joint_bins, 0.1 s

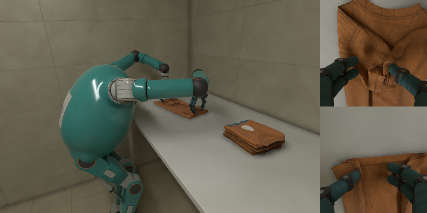R joints 107 49 -71 87 87 -89 -126, 569 -99 32, 3 1 -100, -99 -14 -4, 45, tips 0 -32 145, 12 31 146, -12 31 146. L joints 125 72 -97 116 -82 73 77, 471 178 48, 4 1 -100, 99 13 4, 51, tips 0 35 145, 12 -33 146, -12 -33 146. Torso joints 373. Base. Camera -101 -1062 490, 36 87 -34, 92 -40 -5

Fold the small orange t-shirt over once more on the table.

128 130 129 132 129 127 131 92 128 128 128 128 128 128 128 128 128 129 128 129 127 131 130 126 103 128 128 128 128 128 128 128 128 128 128 128 128 128
